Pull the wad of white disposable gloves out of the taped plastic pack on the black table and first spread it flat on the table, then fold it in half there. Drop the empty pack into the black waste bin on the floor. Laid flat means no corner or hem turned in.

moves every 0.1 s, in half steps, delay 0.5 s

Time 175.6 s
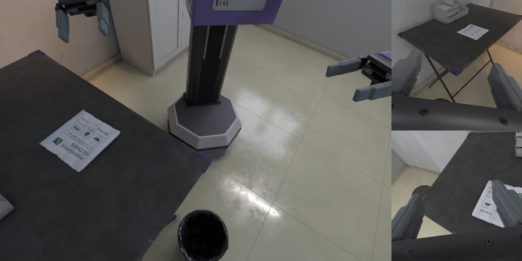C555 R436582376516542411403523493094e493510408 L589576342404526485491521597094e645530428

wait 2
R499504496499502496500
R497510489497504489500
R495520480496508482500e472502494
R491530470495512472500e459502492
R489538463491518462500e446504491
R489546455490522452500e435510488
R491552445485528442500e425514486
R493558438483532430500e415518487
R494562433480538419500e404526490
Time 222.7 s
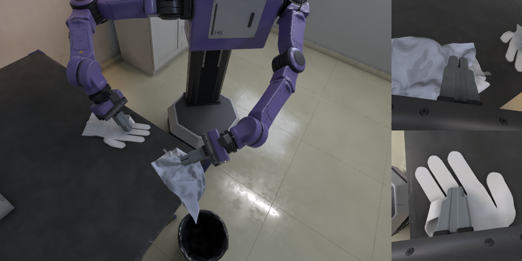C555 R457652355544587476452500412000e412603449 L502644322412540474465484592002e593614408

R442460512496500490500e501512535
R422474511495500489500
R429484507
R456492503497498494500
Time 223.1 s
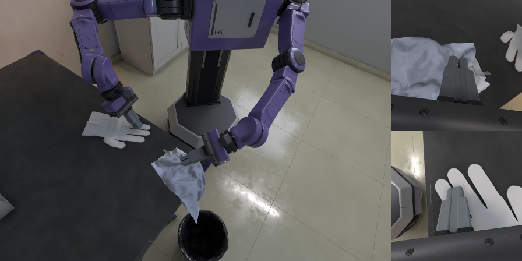C555 R464650358544587476453500412000e412603450 L502644322412540474465484592002e593614408

R479496501
hold
hold
hold
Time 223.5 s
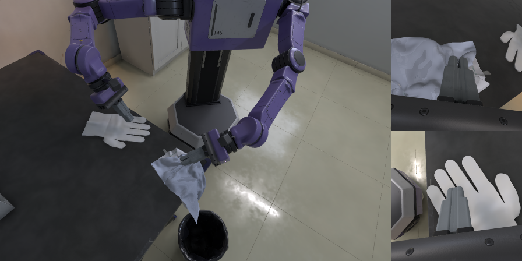C555 R456644359548584474452500412000e412605455 L502644322412540474465484592002e593614408

R484502501497500497523
R466504499494498491500
R435508502492494483500
R412510501489490474500
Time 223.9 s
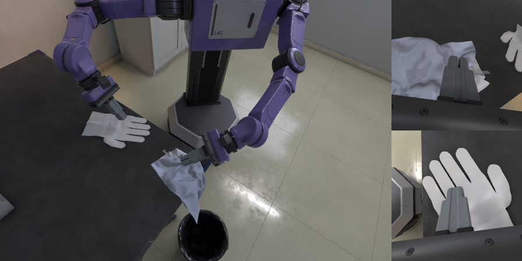C555 R452643360550583474453500412000e412606457 L502644322412540474465484592002e593614408

R397512502486488471500
R394514502485488470500
R411520503488492476500
R435528502492494483500
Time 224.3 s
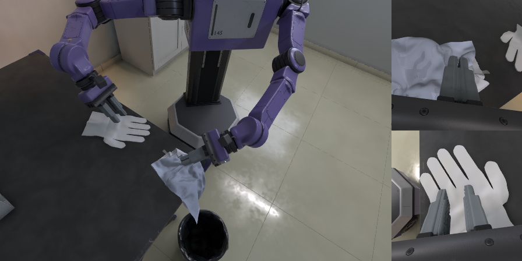C555 R449643360552581473454500411023e412606458 L502644322412540474465484592002e593614408

R465536501496496490500
R483538500
R494528500
hold
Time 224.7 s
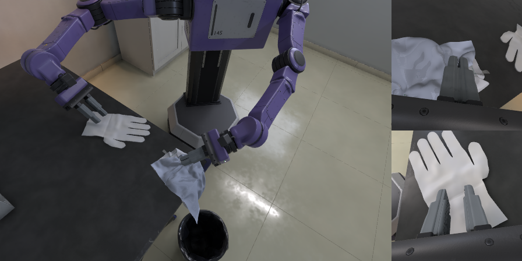C555 R432645360566569471460500409023e413608459 L502644322412540474465484592002e593614408

hold
hold
R500506500
hold
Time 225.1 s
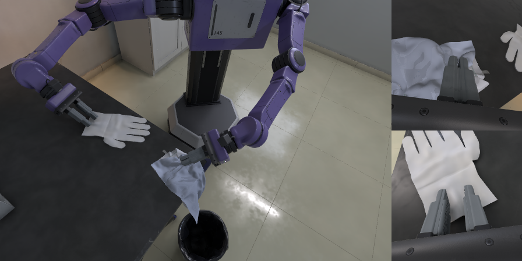C555 R426651360571564471462500408023e412608456 L502644322412540474465484592002e593614408

R500506500501500501496 L500498500
L503496497499498499500
R501506501501500501496 L506492494499496499500
L509488492497494497500
R501506501500502500496 L509482489497492497500
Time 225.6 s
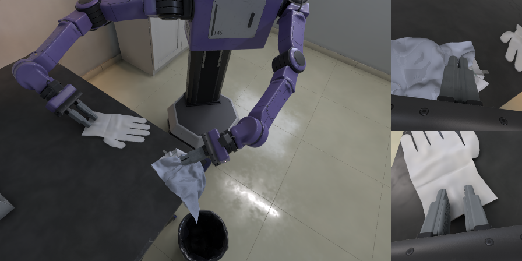C555 R426652360571564471462500408023e412608456 L502644322412540474465484592002e593614408

L512478486494488494500
R500506500500500500497 L514476483494486494500
R500506500501500501500 L516474482492486494500
R493502501501500501497 L519474479493486496500
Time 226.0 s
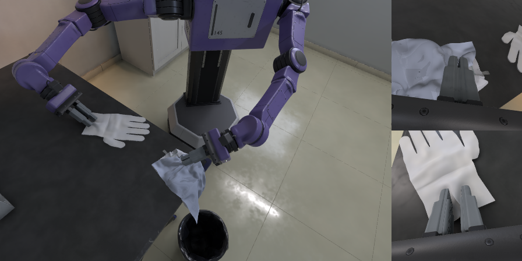C555 R426652360571564471462500408015e412608456 L503643322413541472464485592002e594614408

R479492504 L519476479493484496500
R455484508 L519480479493484496500
R431480509 L519480479493484496500
R416478511500500503500 L522484479493484496500
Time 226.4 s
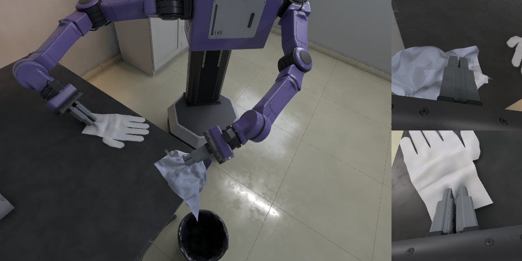C555 R426652360571563470461500408008e412608456 L505639320416542465457489590002e598613407

R416480511501500507500 L523486478494482497500
R439476509503500517500 L522490476494482497500
R476472504505500531500 L522492476494482500500
R510468499506500541500 L523494478494482500500
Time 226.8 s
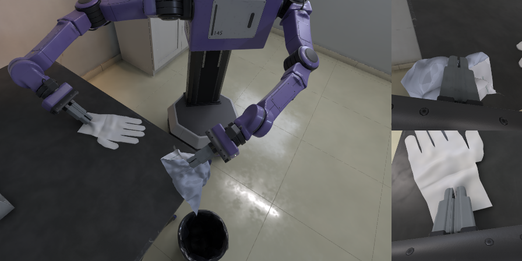C555 R423651361571564470461500408004e412608456 L507636316420543457450493586002e603611406

R530464496506500547500 L523498478494482500500
R534464495506500550500 L524502476494482500500
R534464495506500550500 L524504476496482501500
R534466495506500550500 L524506476496482501500
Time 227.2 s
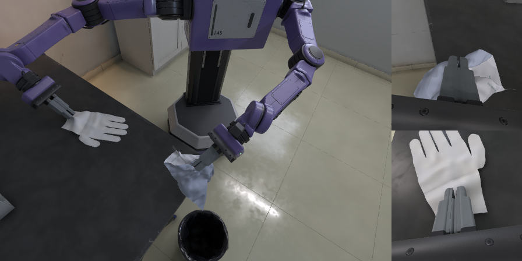C555 R408647363568567470461499408004e412604452 L511633312427543447441498581002e606608406

R535466496508500548500 L524508476496482501500e501494499
R535468496508500548500 L523510475496484501500e497498500
R535468496506500547500 L525512474497482503500e496504501
R534472495506498547500 L523514475497482503500e494514503
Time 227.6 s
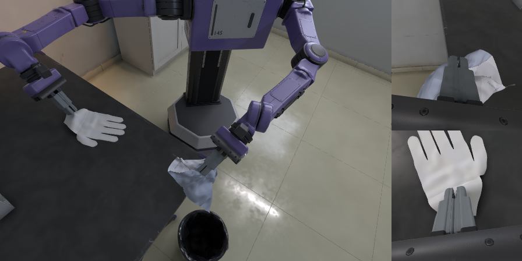C555 R413641362547584473462492408004e412604456 L515633308432541439433500574002e607606405

R534472495506500547500 L526516475496482504500e497516503
R537476495508500548500 L526514475496482504500e494520503
R540482495506500550500 L526514475496482504500
R544490494506500550500 L524514476497482503500
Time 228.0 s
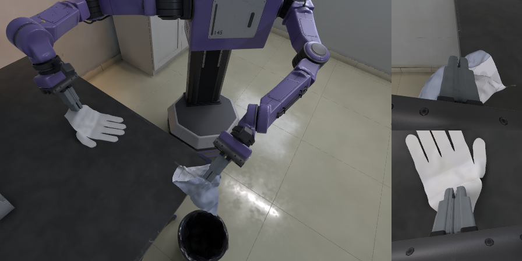C555 R417636361525594476465486407004e411601456 L519634305438539432427501568002e608605405

R544498494506500550500 L524514476497482503500
R547504494508500548500 L524514476497482503500
R550508494508500548500 L523514475496484504500
R551512492508500548500 L523512478496484501500
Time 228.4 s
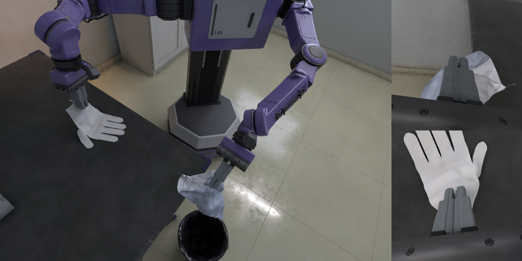C555 R424631361495598481471480407004e411598452 L523637300445536425419501559002e607608406

R552516494506500550500 L522510479496486501500
R551518492506500547500 L517510483499488501500
R550518494505500543500 L513508487497490503500
R537514495504500533500 L509506492499492501500
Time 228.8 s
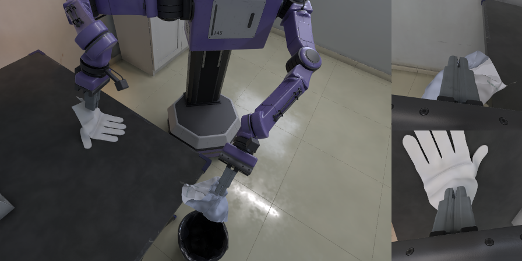C555 R431631359467593484477476406004e412594443 L527639296452534419414500551002e605612407

R523508498
hold
hold
L501498501
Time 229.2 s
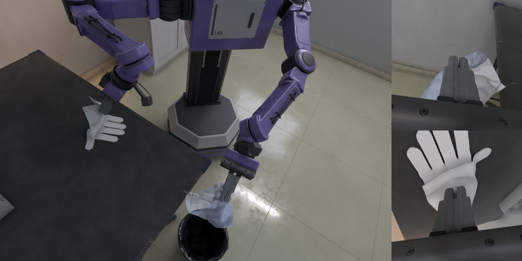C555 R440633358443581488484474405004e415592430 L530641293458532415410500544002e602615407

hold
hold
hold
hold
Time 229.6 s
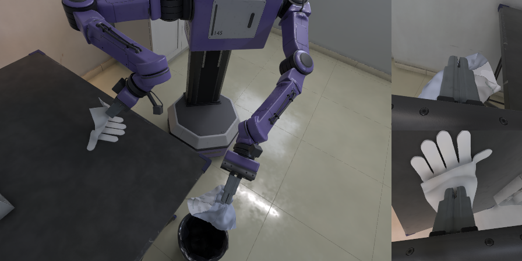C555 R444635358434574489487474404004e419590421 L531642292461531414409500541002e601616408

hold
hold
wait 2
R506514494
R512528489
